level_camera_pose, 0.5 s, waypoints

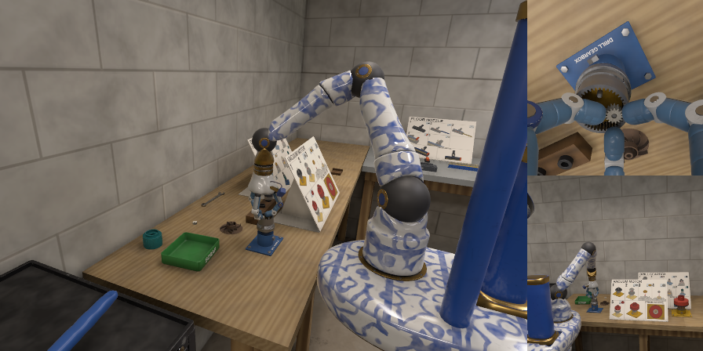R 9 452 907, 0 100 0, -99 0 -13, 17, tips 0 -18 133, 15 7 133, -14 7 133. Base. Camera 1416, 1 32 95, 100 -3 0
R502613477500600500401500487017t500500500i500500500m500500500 B500500500

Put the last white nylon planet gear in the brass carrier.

R499610478495600504401495487022t500499500i502501500m498501500
